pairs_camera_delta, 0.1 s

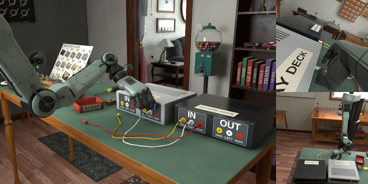R 33 77 1062, 31 91 29, 62 3 -78, 9, tips 22 36 128, 23 77 130, 8 52 89, -13 49 79. Base. Camera 405, -1 -97 -26

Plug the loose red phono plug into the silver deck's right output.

position x=-25 y=-16 z=-11 rotation rx=-0.1 ry=-7.5 rz=-1.0 grip=-1 thumb thumb_x=+0 thumb_y=+0 thumb_z=+0 index index_x=+0 index_y=+0 index_z=+0 middle middle_x=+0 middle_y=+0 middle_z=+0 ring ring_x=+0 ring_y=+0 ring_z=+1 | base forward=+0 left=+0 turn_left=+0.0
